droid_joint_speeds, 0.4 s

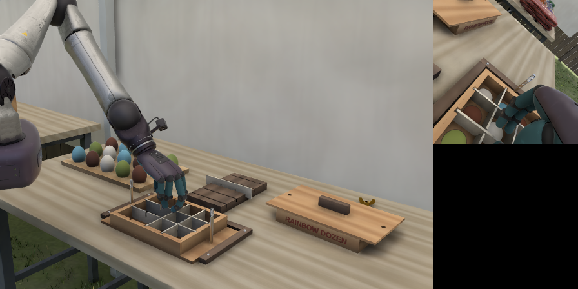R joints -58 63 -54 129 125 7 -42, 432 -54 61, 4 -5 -100, 57 -82 7, 16, tips 14 31 124, 23 63 125, 6 63 125, -10 42 59, -21 40 54. Torso joints 729. Base. Camera 153 -1003 515, 37 88 -29, 93 -37 3

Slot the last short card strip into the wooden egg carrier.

[-0.02, 0.41, -0.41, -0.30, 0.13, 1.02, -0.84, 0.82, 0.001, 0.002, 0.001, 0.000, 0.000, 0.000, 0.000, 0.000, 0.000, 0.000, -0.001, 0.008, -0.001, 0.000, 0.004, 0.002, 0.000, 0.000, 0.000]
